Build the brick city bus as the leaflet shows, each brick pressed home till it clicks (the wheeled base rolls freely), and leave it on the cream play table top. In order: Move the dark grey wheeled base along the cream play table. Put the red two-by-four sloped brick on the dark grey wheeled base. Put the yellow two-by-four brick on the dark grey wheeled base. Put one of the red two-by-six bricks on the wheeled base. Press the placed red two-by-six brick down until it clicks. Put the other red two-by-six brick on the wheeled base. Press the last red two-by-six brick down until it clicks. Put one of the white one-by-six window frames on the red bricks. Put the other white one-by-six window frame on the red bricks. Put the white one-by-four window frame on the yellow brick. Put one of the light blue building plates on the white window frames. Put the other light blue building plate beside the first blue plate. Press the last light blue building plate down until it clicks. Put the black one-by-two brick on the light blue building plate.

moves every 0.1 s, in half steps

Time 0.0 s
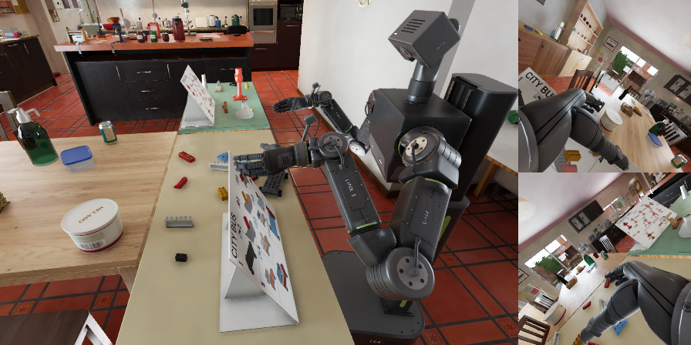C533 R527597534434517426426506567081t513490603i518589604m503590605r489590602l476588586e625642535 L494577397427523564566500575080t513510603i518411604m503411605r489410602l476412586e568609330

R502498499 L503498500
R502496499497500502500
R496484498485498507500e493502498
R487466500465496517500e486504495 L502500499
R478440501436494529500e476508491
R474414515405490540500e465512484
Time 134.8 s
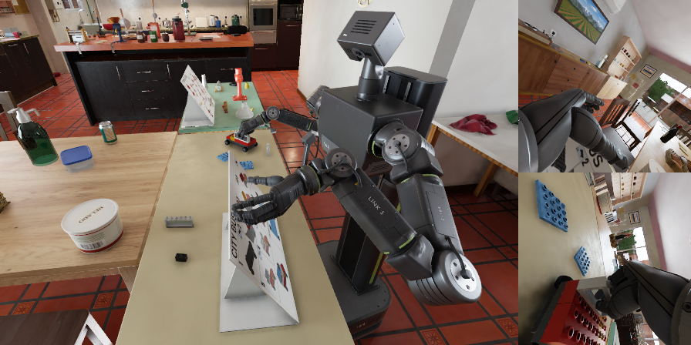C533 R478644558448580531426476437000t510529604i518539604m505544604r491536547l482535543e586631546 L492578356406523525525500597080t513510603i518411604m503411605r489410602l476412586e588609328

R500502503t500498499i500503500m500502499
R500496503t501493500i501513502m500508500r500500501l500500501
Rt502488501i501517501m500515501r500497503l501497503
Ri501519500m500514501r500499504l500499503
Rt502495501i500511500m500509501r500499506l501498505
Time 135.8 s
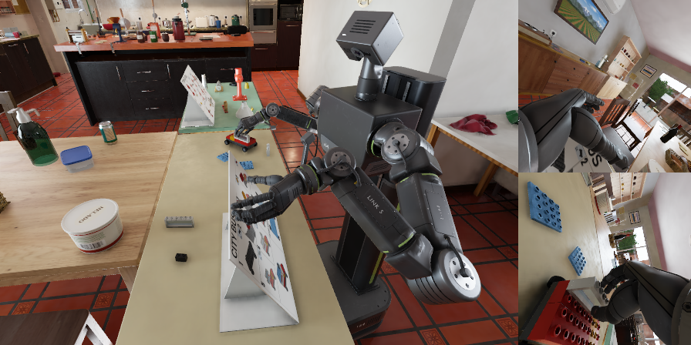C533 R477639558448580531426476437030t512518604i519561605m505560605r492534555l482532549e585630548 L492577356406523525525500597080t513510603i518411604m503411605r489410602l476412586e588609328

R477438513502496499500
R459442506502492499500
R444454470503490500500
R438468426504486499500
R441480394504484499500
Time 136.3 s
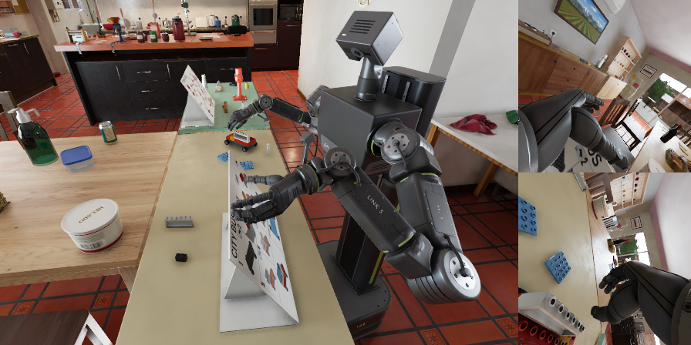C533 R467629553447580529430478432030t512518604i519561605m505560605r492534555l482533550e575625556 L492577356406523525525500597080t513510603i518411604m503411605r489410602l476412586e588609328

R448488379504482499500
R456494373504480499500
R459500370504478499500
R463504370506476498500
R465506368506476498500
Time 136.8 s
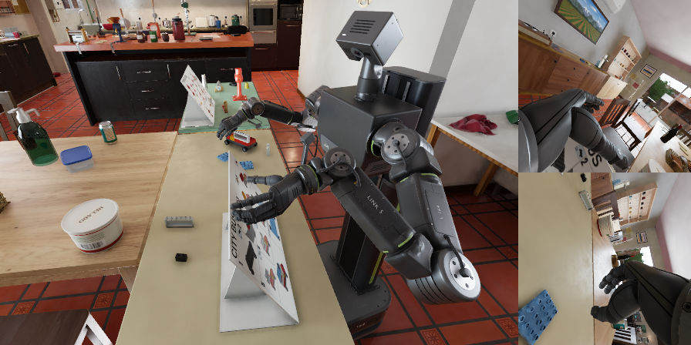C533 R458629526445580524440482422030t512518604i519561605m505560605r492534555l482533550e561624559 L492577356406523525525500597080t513510603i518411604m503411605r489410602l476412586e588609328

R467506369506474498500
R467508369506474498500e406484499
R470510369505474496500e400484491
R470512369505472496500e397488481
R472512371506472498500e397496468
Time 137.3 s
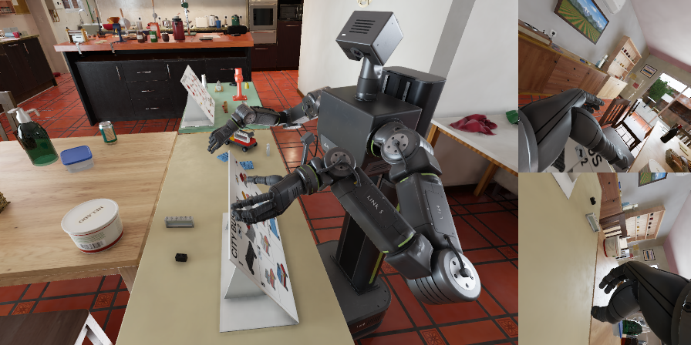C533 R451631499443580518455488412030t512518604i519561605m505560605r492534555l482533550e541620559 L492577356406523525525500597080t513510603i518411604m503411605r489410602l476412586e588609328

R472514371506472498500e401510450
R473514369506472498500e406524433
R473514367506472498500
R475516365506472498500
R477516364505472496500
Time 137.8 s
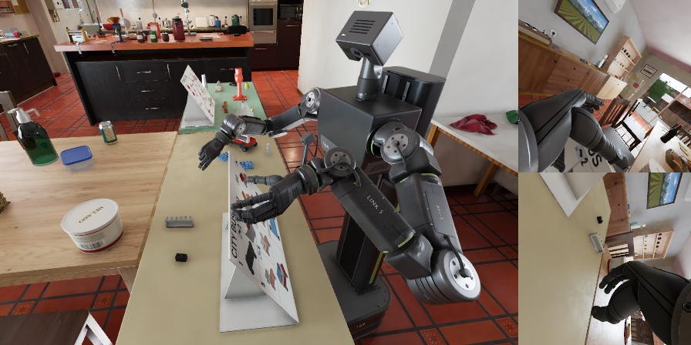C533 R445635472442580512472493404030t512518604i519561605m505560605r492534555l482533550e521624545 L492578356406523525525500597080t513510603i518411604m503411605r489410602l476412586e588609328

R477518364505474496500
R478518363504474499500
R478520363504476499500
R480522362504476499500
R483524362504478499500
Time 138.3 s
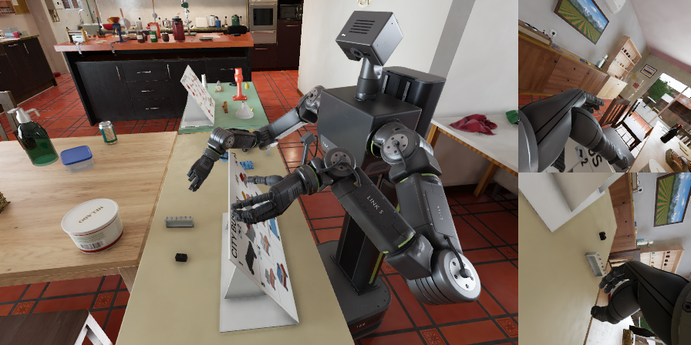C533 R440639444442581505488498401030t512518604i519561605m505560605r492534555l482533550e508628523 L492578356406523525525500597080t513510603i518411604m503411605r489410602l476412586e588609328

R485526365503480498500
R488528376502484499500
R492526390502486499500
R496526410500490500500
R498522428500492500500
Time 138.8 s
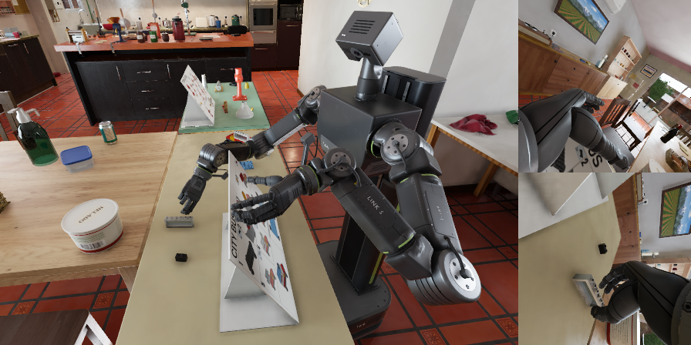C533 R437645423443582502497500400030t512518604i519561605m505560605r492534555l482533550e502628503 L492578356406523525525500597080t513510603i518411604m503411605r489410602l476412586e588609328

R498520454
R496514475
R498510491
hold
hold
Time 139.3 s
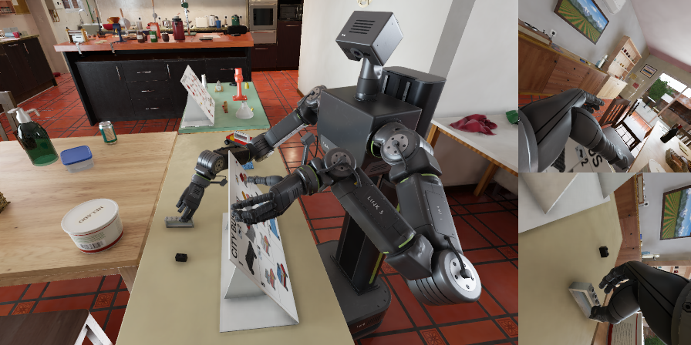C533 R436648416443582501499500400030t512518604i519561605m505560605r492534555l482533550e501628498 L492578356406523525525500597080t513510603i518411604m503411605r489410602l476412586e588609328

hold
R501498502
hold
hold
R501498504
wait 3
R498502501
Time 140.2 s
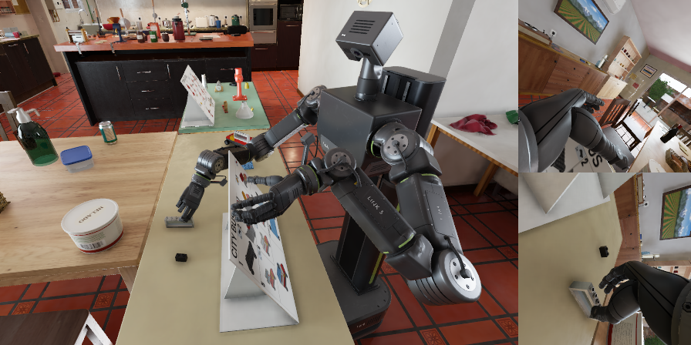C533 R436648417443582500499500400030t512518604i519561605m505560605r492534555l482533550e501628498 L492578356406523525525500597080t513510603i518411604m503411605r489410602l476412586e588609328

R496506501
R490514500501498502500
R484522499
R481528502
R481528502498500501500
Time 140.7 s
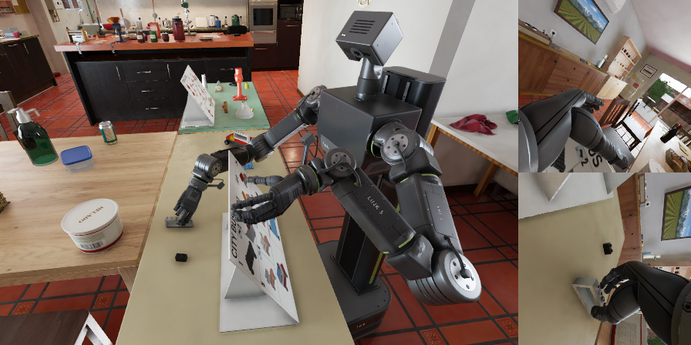C533 R433652417442582501500501400030t512518604i519561605m505560605r492534555l482533550e501628497 L492578356406523525525500597080t513510603i518411604m503411605r489410602l476412586e588609328

R484524502
R487520503
R491514502
R494510502
hold
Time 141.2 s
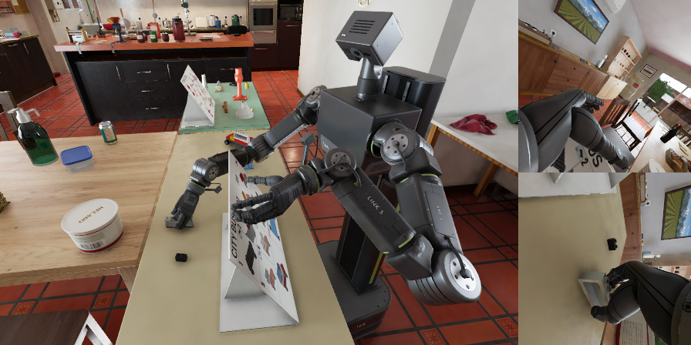C533 R431656417442582500500500400030t512518604i519561605m505560605r492534555l482533550e501628496 L492578356406523525525500597080t513510603i518411604m503411605r489410602l476412586e588609328

hold
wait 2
Rt500505500i501496500m500495500
hold
R501498502m500495500
Rt500504500i500496500m500495500
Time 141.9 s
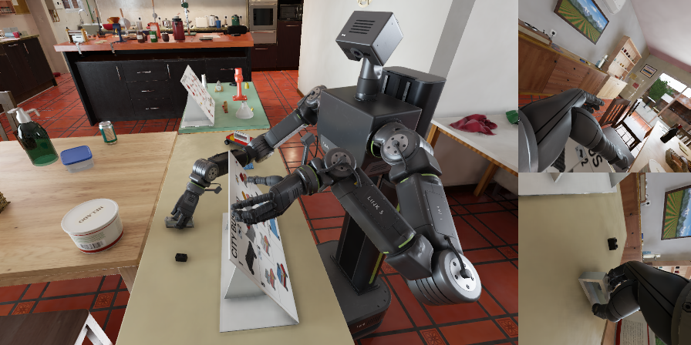C533 R431656417442582500500500400021t512523604i520557605m505556605r492534555l482533550e501628496 L492578356406523525525500597080t513510603i518411604m503411605r489410602l476412586e588609328

Rt500504500i500496500m500495500
Ri500496500m500495500
Rt500504500i500496500m500495500
Rt500504500i500496500m500495500
Rt500504500i500496500m500495500
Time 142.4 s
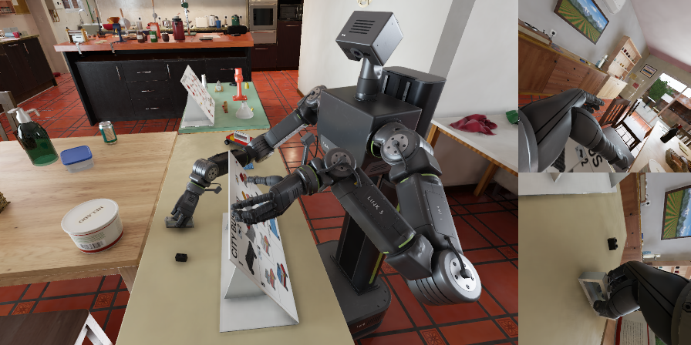C533 R431656417442582500500500400009t513528604i520552605m505548605r492534555l482533550e501628496 L492578356406523525525500597080t513510603i518411604m503411605r489410602l476412586e588609328

Rt500504500i500496500m500495500
Rt500504500i500496500m500495500
Rt500504500i500495500
Rt500505500i500495500
Rt500502499i499499499
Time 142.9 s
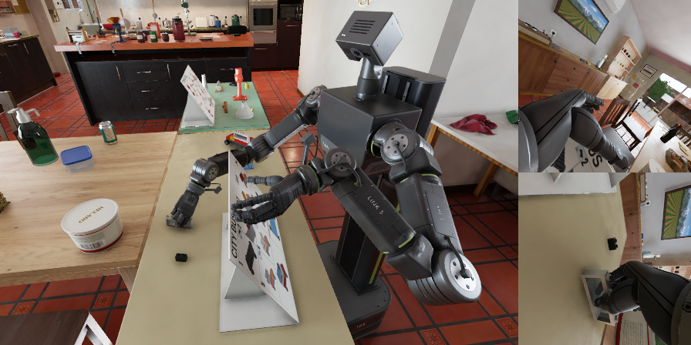C533 R431656416442582500500500400000t513532605i521546606m505543606r492534555l482533550e501628496 L492578356406523525525500597080t513510603i518411604m503411605r489410602l476412586e588609328

Rt501513495i498495497m499493496r500500499l500500499
Rt503524489i497490495m499488493r500500497l501500498
Rt504529484i497487494m499485490
Rl501501498
R501498502m499485490r500500498l501500498
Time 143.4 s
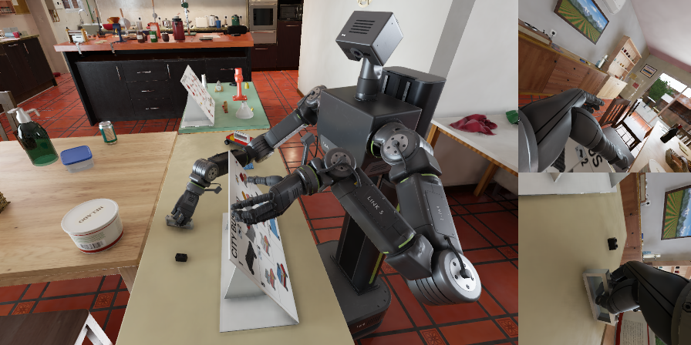C533 R431656417442582500500500400000t513535604i519545604m505542605r492534553l483533548e501628496 L492578356406523525525500597080t513510603i518411604m503411605r489410602l476412586e588609328

Ri498487494r500500498
Rr500500498l500500498
hold
Rt502527486r500500498l500500498
hold
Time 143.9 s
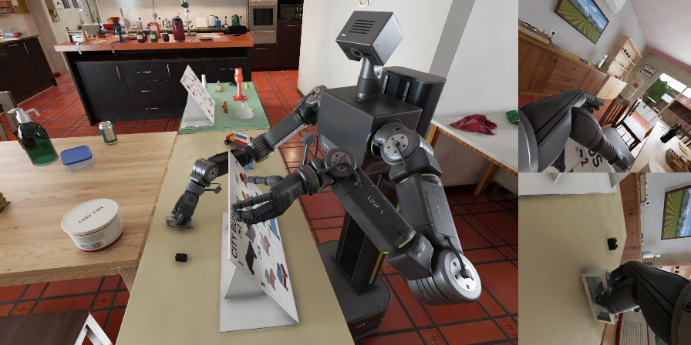C533 R431656416442582500500500400000t514535604i521544604m505542605r492534550l482533545e501628496 L492578356406523525525500597080t513510603i518411604m503411605r489410602l476412586e588609328

hold
Rt502527485i496489495r500501498l500501499
hold
hold
R501492502
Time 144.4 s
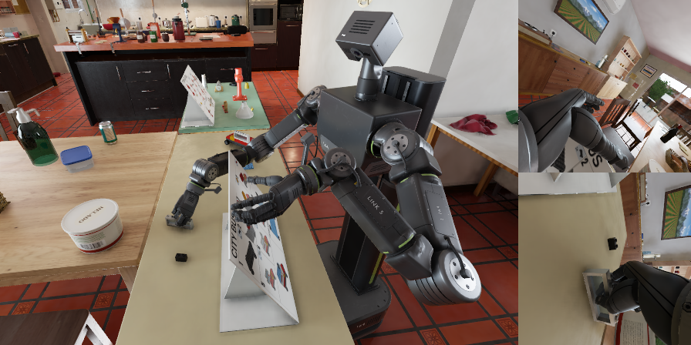C533 R431656416442582500500500400000t513535604i519545605m505542605r492534548l482534543e501628496 L492578356406523525525500597080t513510603i518411604m503411605r489410602l476412586e588609328

R501482502
R503466510
R502450526500502500500
R503442553500506500500
R503444586500508500500e505498562
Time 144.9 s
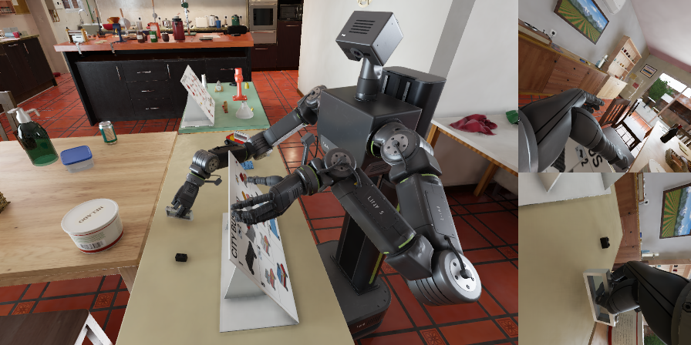C533 R431649420442581501499500400000t513535604i519545605m505542605r492534548l482534543e500627499 L492578356406523525525500597080t513510603i518411604m503411605r489410602l476412586e588609328

R505454612500512500500
R506466629500514500500
R506476636500516500500t501526486m498485490r500501499l500501499
R506482639500518500500
R506488639502520499500
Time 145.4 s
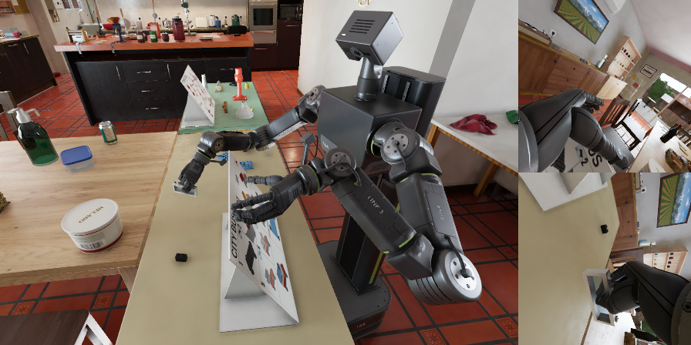C533 R431642448442581507488500401000t513535604i519545605m505542605r492535547l482535543e505627519 L492578356406523525525500597080t513510603i518411604m503411605r489410602l476412586e588609328

R506490639502522499500
R506492639502522499500
R506492639500522500500
R506494639500520500500
R505494638500520500500
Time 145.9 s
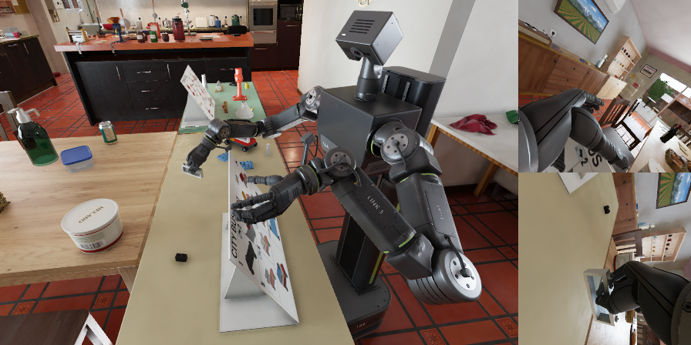C533 R432641477444582515473499404000t513535604i519545605m505542605r492535547l482535542e514623539 L492577356406523525525500597080t513510603i518411604m503411605r489410602l476412586e588609328

R506494636502520499500e551466579
R506494636502520499500
R506494636500520500500
R506492636500520500500
R506492629500516500500
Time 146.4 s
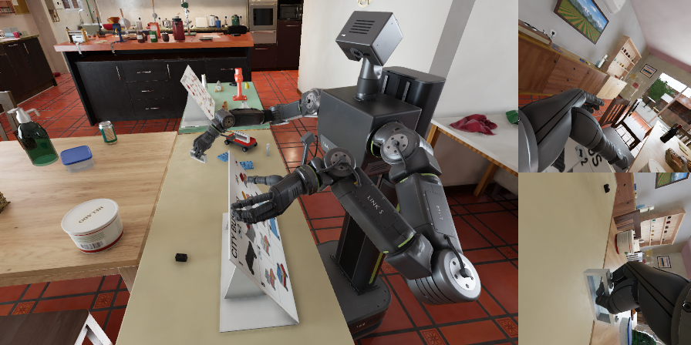C533 R433640506447582523459499409000t513535604i519545605m505542605r492535547l482535542e525614556 L492577356406523525525500597080t513510603i518411604m503411605r489410602l476412586e588609328

R506490619503514500500
R505490605503510500500e537462535
R504490588503508500500e528474524
R503492566500506500500e522484516
R502494546t500526486m498484490r499501500
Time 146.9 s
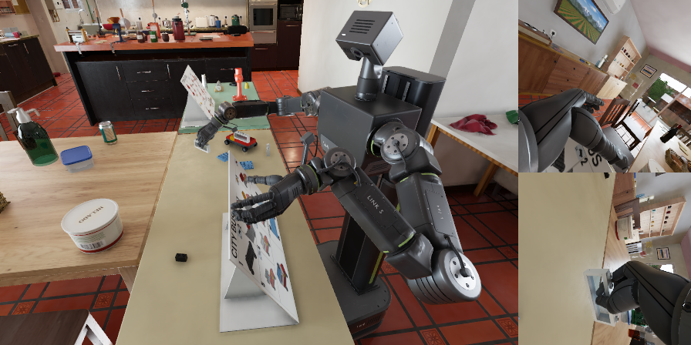C533 R433638526449582526454500411000t513535604i519545605m505542605r492535547l482535542e533606563 L492577356406523525525500597080t513510603i518411604m503411605r489410602l476412586e588609328

R503494528
hold
hold
hold
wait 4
R503500498
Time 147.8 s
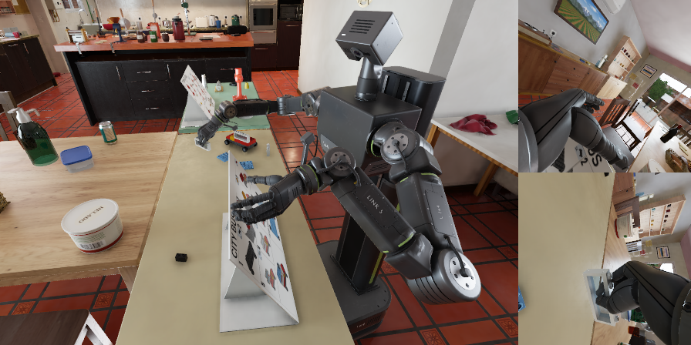C533 R433638528449582527453500412000t513535604i519545605m505542605r491536547l482535542e534605564 L492577356406523525525500597080t513510603i518411604m503411605r489410602l476412586e588609328

hold
hold
hold
R503498500
B494501504
B483502511
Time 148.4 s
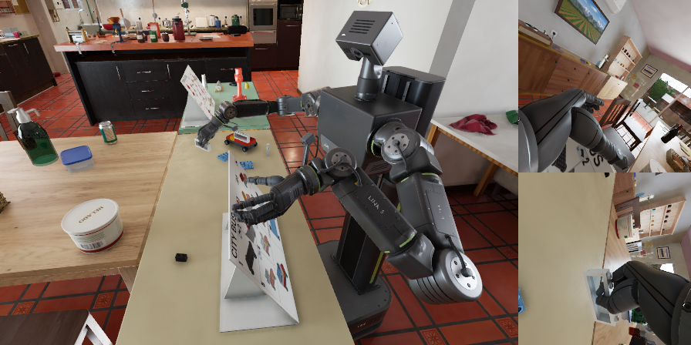C533 R433638527449582526454500411000t513535604i519545605m505542605r491536547l482535542e534605564 L492578356406523524525500597080t513510603i518411604m503411605r489410602l476412586e589609328

B470502518
B459503524
B450504529
Rt499525487i499489496m498483489 B444505534
B439504537
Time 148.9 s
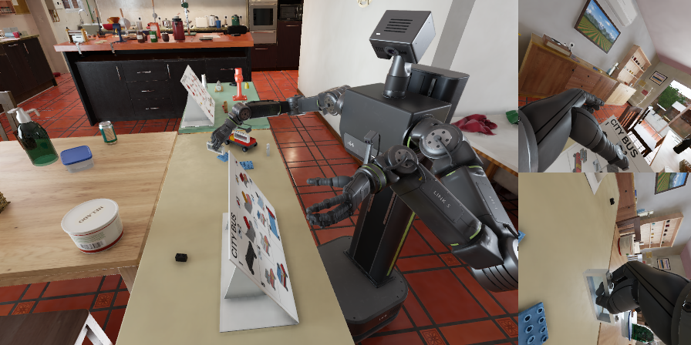C533 R453638517446582521464500407000t512535604i520545605m505542605r491536547l482535542e547605565 L531577353404523514514500599080t513510603i518411604m503411605r489410602l476412586e624609335

B437504538
Rt500526486i498492497 B437504537
B440504536
B446504533
B454504529
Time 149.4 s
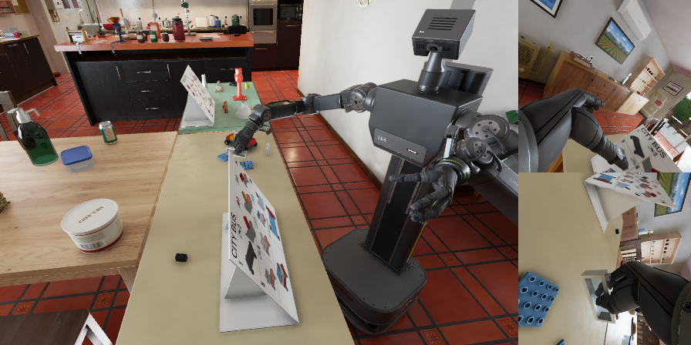C533 R477638507444582513477500403000t512534604i520544605m505542605r491536547l482535542e563605567 L576577355403523500500500600080t513510603i518411604m503411605r489410602l476412586e672609350

B463503523
B473502516
B485501509
hold
hold
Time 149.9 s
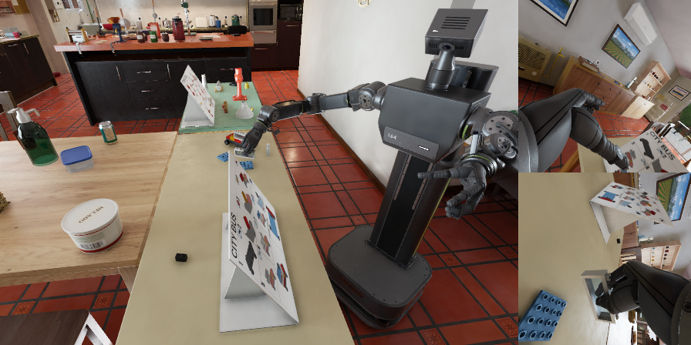C533 R484638505443582511481500402000t512534604i520544605m505542605r491536547l482535542e569605568 L590577357403523496496500600080t513510603i518411604m503411605r489410602l476412586e690609358

hold
hold
hold
hold
hold
